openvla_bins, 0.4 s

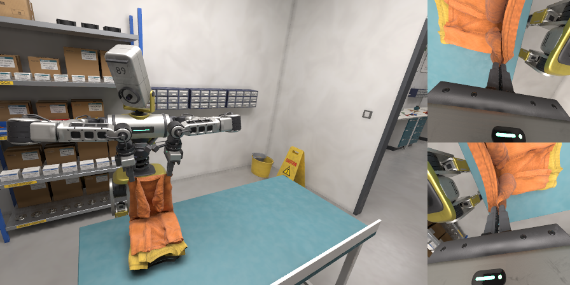R -343 148 873, -2 89 46, 40 43 -81, 4. L -200 136 939, -21 91 37, -40 -42 81, 4. Base. Camera 1555, 8 -94 -34

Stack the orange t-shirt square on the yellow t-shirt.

137 152 113 134 127 131 0 137 152 113 134 128 131 14 128 128 128
